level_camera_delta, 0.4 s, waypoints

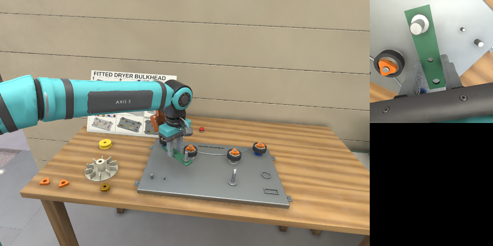R -20 497 646, -1 100 0, -73 0 -69, 32. Camera 595, 2 50 86, 100 -4 0

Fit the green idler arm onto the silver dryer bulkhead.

R472510452499445500469
